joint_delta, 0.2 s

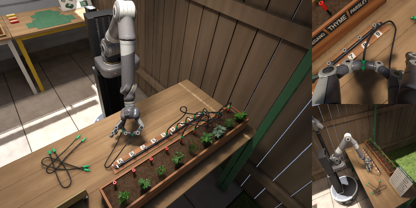R joints -5 33 -15 130 10 -18 123, 598 -125 905, 53 -22 -82, -59 -79 -17, 5, tips 0 -16 158, 30 117 163, 0 12 161, -30 113 166. Torso joints 800. Base. Camera 1258 -405 1873, -59 39 -70, 52 85 4

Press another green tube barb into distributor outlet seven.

R497531501529508310531495t500508496i500494504m500487492r500497501 B500500500
